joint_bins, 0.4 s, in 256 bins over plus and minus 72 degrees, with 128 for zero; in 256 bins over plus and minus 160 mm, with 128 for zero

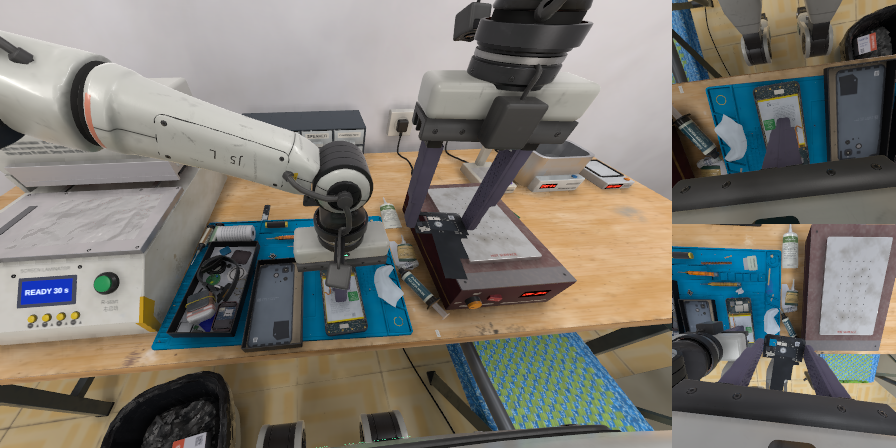R joints 146 39 -120 113 -48 85 69, 357 -170 205, 1 0 -100, -15 -99 0, 70. L joints 113 5 -111 104 -70 67 -89, 350 -33 22, -1 -1 -100, -2 100 -1, 0. Torso joints 198. Base. Head -5 46. Camera 148 -7 419, 70 -6 -71, -9 -100 0

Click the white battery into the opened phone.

128 128 128 128 128 128 128 133 128 126 128 127 128 130 129 1 127 128 128 128 128 128
